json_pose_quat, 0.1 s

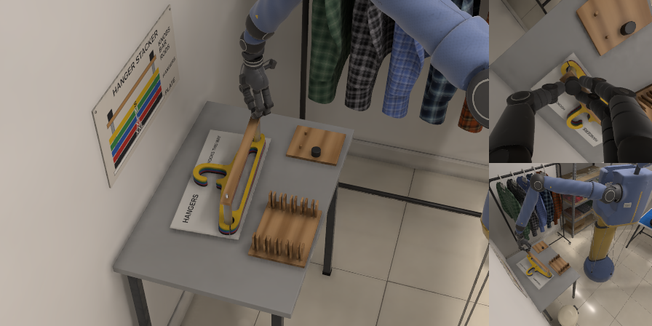R 38 -1073 949, 0 0 -100, 13 99 0, 19, tips 0 -20 176, 15 23 177, -15 20 178. Base. Camera 1211 302 2504, -45 -55 -71, -75 66 -3
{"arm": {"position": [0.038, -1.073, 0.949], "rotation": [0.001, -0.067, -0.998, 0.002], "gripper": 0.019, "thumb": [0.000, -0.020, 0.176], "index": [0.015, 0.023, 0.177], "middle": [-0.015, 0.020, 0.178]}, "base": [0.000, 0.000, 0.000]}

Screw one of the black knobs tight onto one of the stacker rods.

{"arm": {"position": [0.034, -1.072, 0.948], "rotation": [0.002, -0.294, -0.956, 0.001], "gripper": 0.004, "thumb": [0.000, 0.005, 0.164], "index": [0.015, 0.005, 0.170], "middle": [-0.015, -0.001, 0.170]}}
